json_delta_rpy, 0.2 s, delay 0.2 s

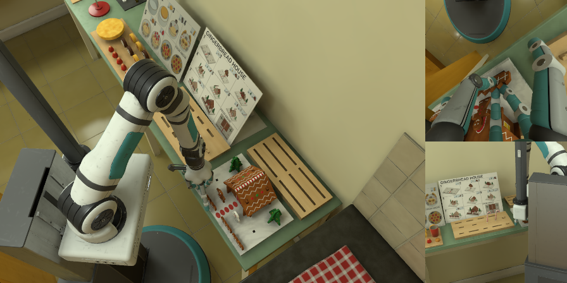R 292 259 53, 5 -11 -99, 81 59 -3, 4, tips 0 -12 146, 89 -29 145, 6 6 148, -6 7 148, -100 -33 140. Base. Camera 463 -302 1370, -9 50 -86, 99 9 -6

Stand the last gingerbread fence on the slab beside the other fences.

{"arm": {"position": {"x": -0.1, "y": 0.0, "z": -3.5}, "grip": 0.00}}
